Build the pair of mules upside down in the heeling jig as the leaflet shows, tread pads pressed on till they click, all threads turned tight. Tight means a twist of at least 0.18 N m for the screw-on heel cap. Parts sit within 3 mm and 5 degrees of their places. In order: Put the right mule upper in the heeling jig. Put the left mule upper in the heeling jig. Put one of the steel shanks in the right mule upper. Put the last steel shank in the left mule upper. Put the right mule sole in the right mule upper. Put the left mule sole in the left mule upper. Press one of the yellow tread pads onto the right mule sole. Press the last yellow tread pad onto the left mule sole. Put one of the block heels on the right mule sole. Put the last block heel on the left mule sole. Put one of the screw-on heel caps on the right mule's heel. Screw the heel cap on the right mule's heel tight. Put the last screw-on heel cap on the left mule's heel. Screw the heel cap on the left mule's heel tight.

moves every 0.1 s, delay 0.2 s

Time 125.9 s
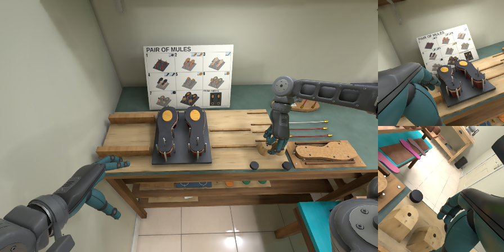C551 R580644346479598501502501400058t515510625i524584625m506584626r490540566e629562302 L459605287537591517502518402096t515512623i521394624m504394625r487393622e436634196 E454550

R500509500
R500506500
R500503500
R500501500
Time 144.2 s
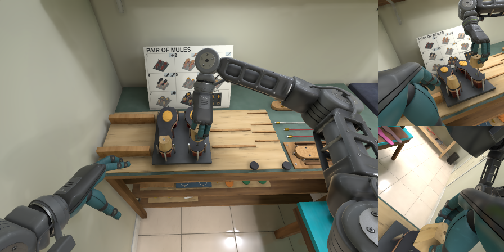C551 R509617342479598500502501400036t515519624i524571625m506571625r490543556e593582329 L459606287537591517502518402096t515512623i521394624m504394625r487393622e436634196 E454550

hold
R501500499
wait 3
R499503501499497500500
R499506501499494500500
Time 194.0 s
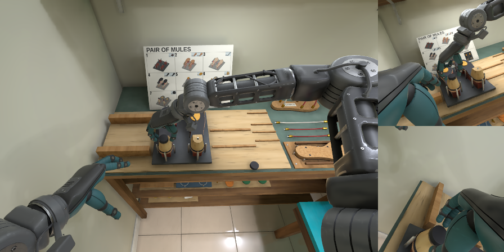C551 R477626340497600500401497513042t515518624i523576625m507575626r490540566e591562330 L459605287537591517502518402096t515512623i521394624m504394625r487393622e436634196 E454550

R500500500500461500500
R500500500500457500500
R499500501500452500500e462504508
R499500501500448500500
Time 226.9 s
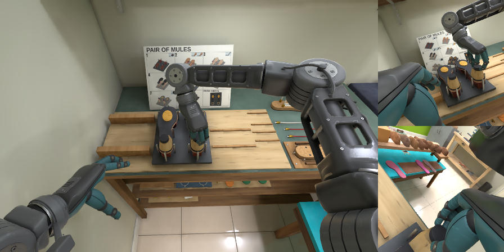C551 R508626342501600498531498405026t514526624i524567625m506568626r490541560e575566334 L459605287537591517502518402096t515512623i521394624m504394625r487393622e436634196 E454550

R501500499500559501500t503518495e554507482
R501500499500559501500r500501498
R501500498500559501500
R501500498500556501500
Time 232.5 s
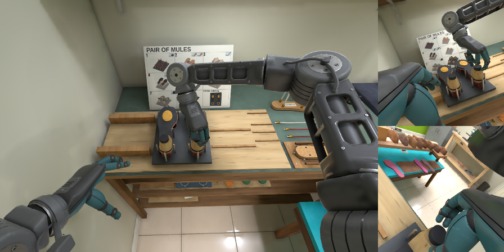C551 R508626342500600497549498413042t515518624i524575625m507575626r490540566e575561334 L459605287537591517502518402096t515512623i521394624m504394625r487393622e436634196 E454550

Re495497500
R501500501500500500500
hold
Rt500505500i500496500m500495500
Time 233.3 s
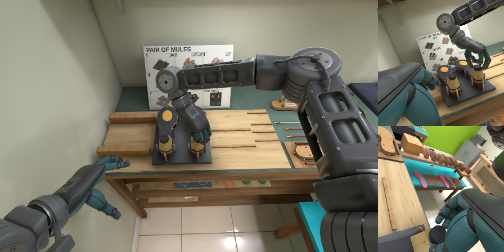C551 R508626342502600498568497427034t515522624i524572625m507571626r490540566e569559334 L459605287537591517502518402096t515512623i521394624m504394625r487393622e436634196 E454550

Rt500504500i500495500m500499499
Rt500499500i500495500m500500499
hold
Rt501506499i499498499m500495499
Rt501513497i498496498m499492498r500500497
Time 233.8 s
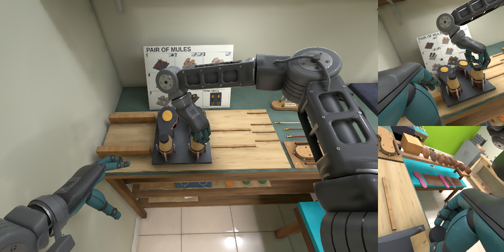C551 R508626342502600498568497427029t515524625i525566626m507569625r490540566e569559334 L459605287537591517502518402096t515512623i521394624m504394625r487393622e436634196 E454550

R499500500500503500500
R500500500500521500500i499494499r500500497
R501500500500543500500t501512498m500493498r500500497e523505499
R501500500500556500500t501513497
R501500500500559500500t501514497i499493498m500492497r500500497e544506493
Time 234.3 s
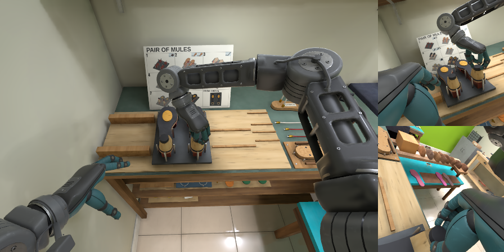C551 R508626342502600498559497419026t515525624i523566625m506567625r490540563e571560334 L459605287537591517502518402096t515512623i521394624m504394625r487393622e436634196 E454550

R501500499500559500500t501515496i499492498m500491497r500501497
R501500499500559500500t502516496m500490497
R501500499500559501500r500501497
R501500499500559501500r500501498
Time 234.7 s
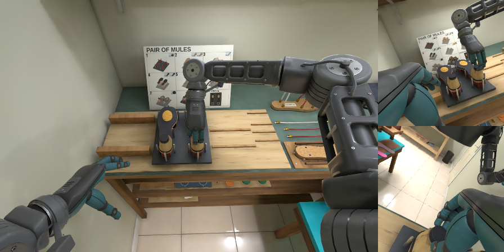C551 R508626342500600497480497402026t514526624i524566625m506567625r490541559e588563331 L459605287537591517502518402096t515512623i521394624m504394625r487393622e436634196 E454550

R501500499500556501500
R500500499500552501500
R499500499500547501500
R499500499500543501500
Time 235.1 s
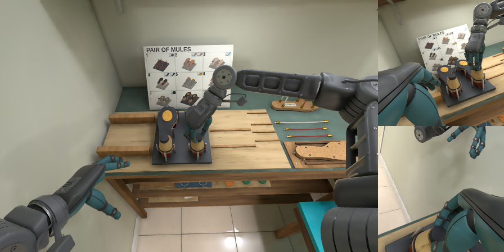C551 R509626342498600497413497450026t514526624i524565625m506567626r490542556e610570322 L459605287537591517502518402096t515512623i521394624m504394625r487393622e436634196 E454550

R500500499500541501500e517511484
R500501498500540500500
R499501498500539500500
R499501499500539500500
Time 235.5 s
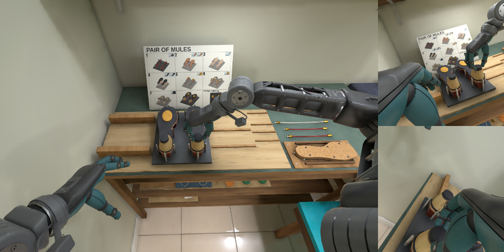C551 R509626342496600499400496505025t514526624i524565625m506567626r490542556e620576313 L459605287537591517502518402096t515512623i521394624m504394625r487393622e436634196 E454550

R499501499500541500500
R499501499500543499500
R499501499500544499500
R499501499500548499500e459481529
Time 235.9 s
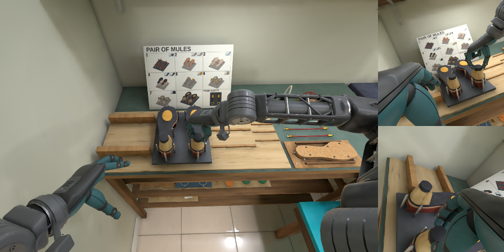C551 R508625341496600501424496565025t514526624i524565625m506567626r490542556e620575314 L459605287537591517502518402096t515512623i521394624m504394625r487393622e436634197 E454550

R499501500500553499500
R499501500500557499500e437475532
R499501500500559499500e432474526
R499500501500560498500
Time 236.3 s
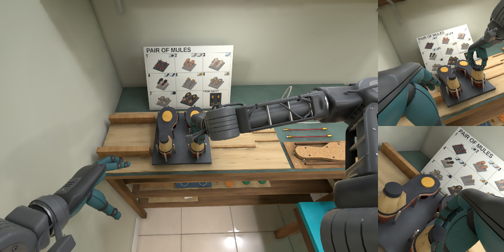C551 R508626341497600503483497598025t514525624i524565625m506567626r490542556e605569325 L459606287537591517502518402096t515512623i521394624m504394625r487393622e436634196 E454550

R499500501500559498500e442490513
R499500500500542498500
R499500499500519498500
hold
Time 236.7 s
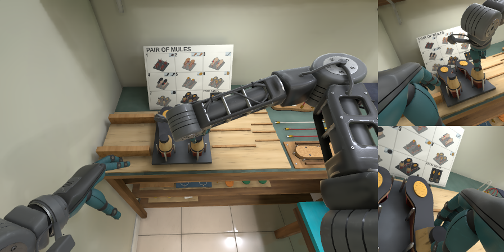C551 R508626342499600504563498578025t514525624i524565625m506567626r490542556e580561333 L459605287537591517502517402096t515512623i521394624m504394625r487393622e436634196 E454550

Rt504517496m500490496r500501499
Rt503515496i499494498m500491496
R500501499t501507498i499497499m500496498
Rt499499500i500501500m500501500r500499501
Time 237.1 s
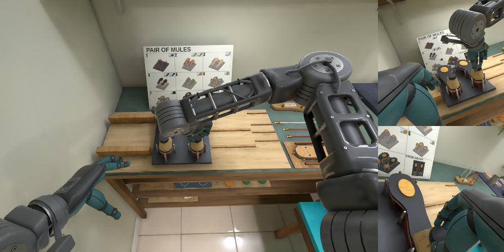C551 R507626342501600504575497566025t514526624i524565625m506567626r490543556e575561334 L459605287537591517502518402096t515512623i521394624m504394625r487393622e436634196 E454550

Rt499497500i500502500m500502500
Rt500495500i500504500m500504500
Rt500492500i500509500m500508500r500499503
Rt501495500i499509500m500508500r500499505
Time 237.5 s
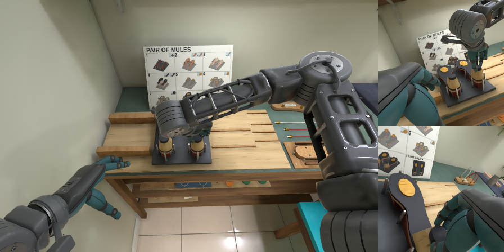C551 R508626342502600504575497566029t514524624i524567625m506569626r490542556e575561334 L459605287537591517502518402096t515512623i521394624m504394625r487393622e436634196 E454550

Ri499505500m500504500r500498506
Rt501500500r500499506
Ri500499500m500498500
Rr500500503
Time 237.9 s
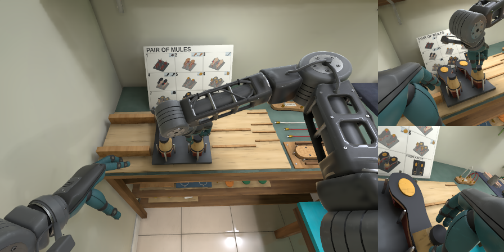C551 R508626342502600503575497566044t514518624i524576625m507577626r490541561e575561334 L459605287537591517502518402096t515512623i521394624m504394625r487393622e436634196 E454550

R500499500500483500500
R500499500499460500500
R501499499499446500500e548503489
R502499498500441500500
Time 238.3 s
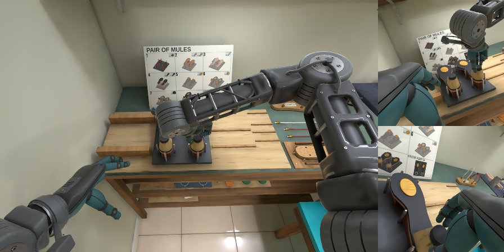C551 R507626342501600504569497573042t515518624i524576625m507575626r490540566e577562334 L459605287537591517502518402096t515512623i521394624m504394625r487393622e436634196 E454550

R501499498500441500500
R501500499500442500500
R501500500500446501500
R502499500500450501500
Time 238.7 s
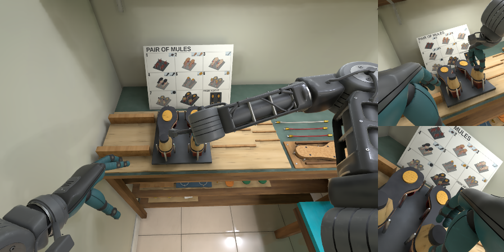C551 R508625341500600503505497600042t515518624i524575625m507575626r490540566e599566327 L459605287537591517502518402096t515512623i521394624m504394625r487393622e436634197 E454550

R501499500500454501500
R501499501499457502500
R501500501499459501500
R501500502500460501500
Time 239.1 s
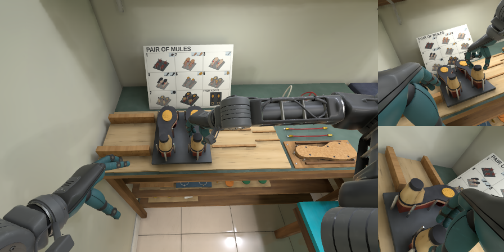C551 R508625341498600502429497570042t515518624i524575625m507575626r490540566e618574315 L459605287537591517502518402096t515512623i521394624m504394625r487393622e436634197 E454550

R500499502500460501500
R500499501499460501500
R500500501500459500500
R501500501500455500500
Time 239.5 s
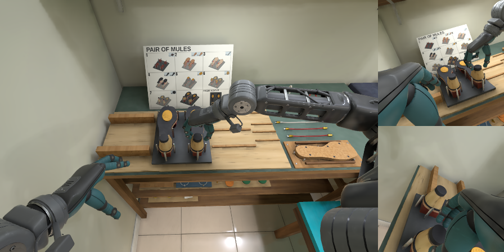C551 R509625341497600501402497518042t515518624i524575625m507575626r490540566e620575313 L459605287537591517502518402096t515512623i521394624m504394625r487393622e436634197 E454550

R500500501500452500500e470483522 Le500500499
R500500501500448500500
R500498503500444500500
R499501501499441500500
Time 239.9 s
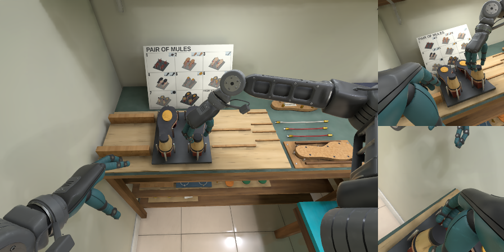C551 R509625341497600498410497456042t515518624i524575625m507575626r490540566e611571320 L459605287537591517502518402096t515512623i521394624m504394625r487393622e436634197 E454550

R498501500500441500500
R499501500500441499500e446488516
R499501500500441499500
R499501500501440499500e452491508
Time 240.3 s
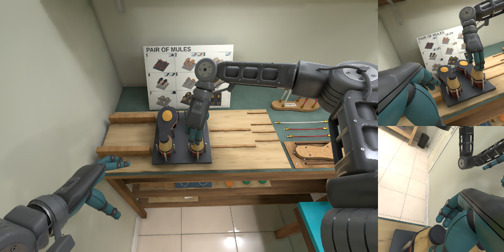C551 R509625342498600497462496407042t515518624i524575625m507575626r490540566e591564330 L459605287537591517502518402096t515512623i521394624m504394625r487393622e436634196 E454550

R499502500501441499500
R499501500501458499500
R500501500501481498500
R501501500501495499500
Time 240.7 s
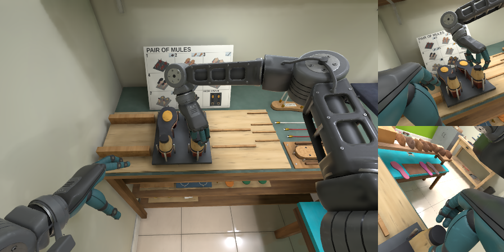C551 R508626342500600497555498416042t515518624i524575625m507575626r490540566e572561334 L459605287537591517502518402096t515512623i521394624m504394625r487393622e436634196 E454550

hold
Rt500502500i500497500m500497500
Rt500505500i500495500m500495500
Ri500495500m500494500
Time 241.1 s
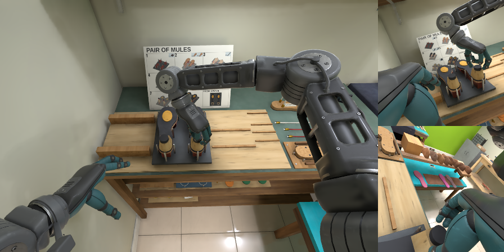C551 R508626342502600498568498427042t515518624i524575625m507575626r490540566e569561334 L459605287537591517502518402096t515512623i521394624m504394625r487393622e436634196 E454550

Rt500504500i500495500m500494500
Rt500504500i500495500m500494500
Rt500504500i500495500m500500499
Rt500504500i500494500
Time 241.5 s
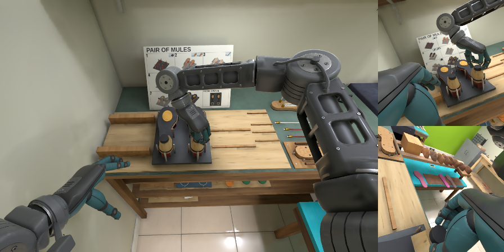C551 R508626342502600498568498427032t515523624i524570625m507570626r490540566e569561334 L459605287537591517502518402096t515512623i521394624m504394625r487393622e436634196 E454550

Rt500501500i500498500m500496499
Rt501507498i499496498m500492498r500500498
Rt501511497i499494498m499490498r500500497
R499500500500501500500t501513497i499494498
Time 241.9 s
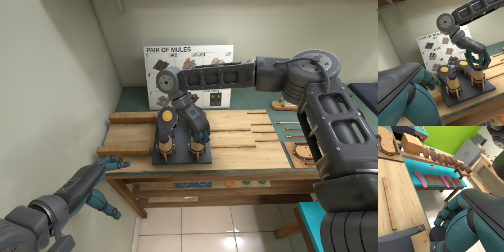C551 R508626342502600498568498427028t515525625i524567626m507569625r490540566e569561334 L459605287537591517502518402096t515512623i521394624m504394625r487393622e436634196 E454550

R500500500500517500500t501513497r500500497e508499499
R501501500500540500500i499494498r500500497
R502501500500555500500t501515496i499493498m500492497e536505496
R502501500500559501500t501516496m500491497r500500497
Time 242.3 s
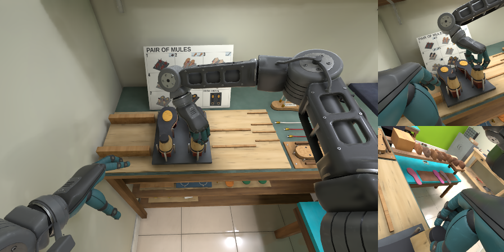C551 R508626342502600498561497421026t515526624i524566625m506567625r490540563e570561334 L459605287537591517502518402096t515512623i521394624m504394625r487393622e436634196 E454550

R501500500500559501500
R501500499499560501500r500501497e555511484
R501500499499560501500
R501500499500559501500
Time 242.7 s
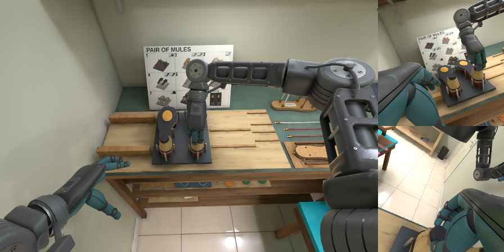C551 R509626342499600497473497404025t515526624i524566625m506568626r490540559e587564331 L459605287537591517502518402096t515512623i521394624m504394625r487393622e436634196 E454550

R500500499500556501500r500501499
R500500499500551501500
R500500499500547501500
R500500499500544501500t502515496r500501499
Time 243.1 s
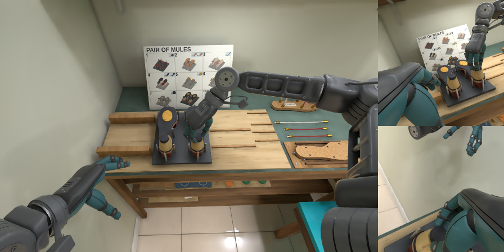C551 R509626342497600498411496455025t515526624i524565625m506568626r490542557e609570322 L459605287537591517502518402096t515512623i521394624m504394625r487393622e436634196 E454550

R499500499500541500500
R499500499500540500500
R499500499500539500500e505506493
R499500499500539501500
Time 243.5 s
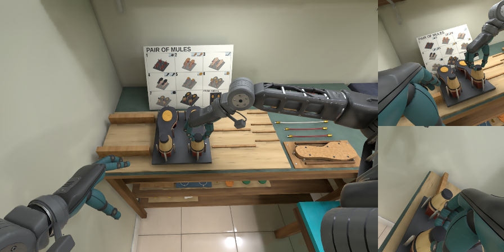C551 R509626341496600500401496516025t515526624i524565625m506568626r490543556e620575314 L459605287537591517502518402096t515512623i521394624m504394625r487393622e436634196 E454550

R499500499500541500500
R499501499500543500500
R498500499500545500500
R499501500500548499500
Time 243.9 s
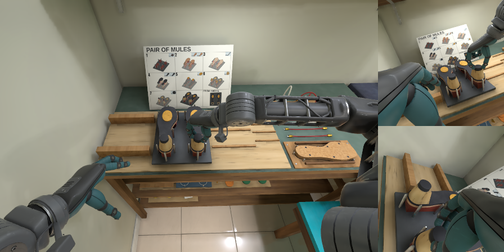C551 R508626341496600502426496568025t515526624i524565625m506568626r490543556e620576313 L459605287537591517502518402096t515512623i521394624m504394625r487393622e436634196 E454550

R498501500500553499500
R498501501500557499500
R498501500500559499500e433478528
R499501500500559499500
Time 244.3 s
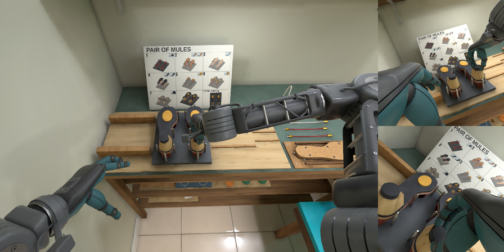C551 R508626341498600503490496599025t514526624i524565625m506568626r490543556e605569324 L459605287537591517502518402096t515512623i521394624m504394625r487393622e436634196 E454550

R499501501500560498500e440488513
R500500500500547498500
R500499499500524498500e477493502
hold
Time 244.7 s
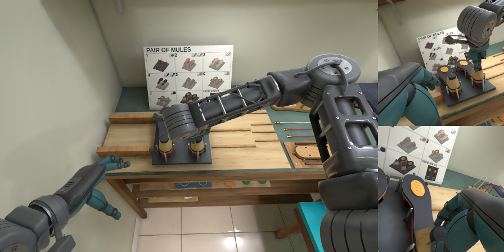C551 R507627342500600504560497580025t514526624i524565625m506568626r490543556e580563333 L459606287537591517502518402096t515512623i521394624m504394625r487393622e436634196 E454550

hold
hold
Rt501508498i499496499m500495498
R500501499t499500500i500499500m500499500
Rt500498500i500502500m500502500
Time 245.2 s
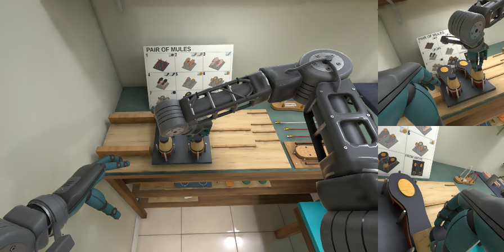C551 R507626342502600503575496566026t515526624i524566625m506568626r490543556e574560334 L459605287537591517502518402096t515512623i521394624m504394625r487393622e436634196 E454550

Rt500496500i500504500m500504500
Rt500493500i500508500m500508500r500499502
Ri499509500m500507499r500499505
Rt500496500i500505500m500503499r500499505
Rr500499506
Rr500499505
